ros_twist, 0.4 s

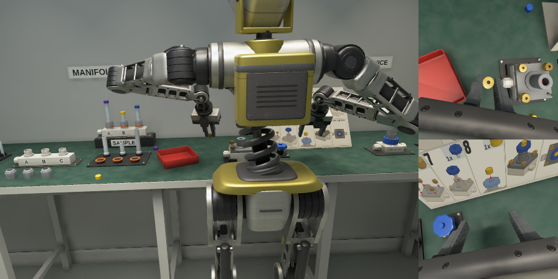R 392 -279 105, 52 -1 -85, -2 -100 0, 76. L 389 151 119, 45 -15 -88, -27 -96 2, 21. Base. Camera -751 155 451, 95 0 -30, -1 -100 -3

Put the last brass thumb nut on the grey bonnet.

right_twist: {linear: {x: 0.000, y: 0.000, z: 0.000}, angular: {x: 0.00, y: 0.00, z: 0.00}}
right_gripper: {position: 0.076}
left_twist: {linear: {x: -0.063, y: -0.271, z: 0.036}, angular: {x: -0.05, y: -0.13, z: -0.54}}
left_gripper: {position: 0.015}
cmd_vel: {linear: {x: 0.000, y: 0.000}, angular: {z: 0.000}}
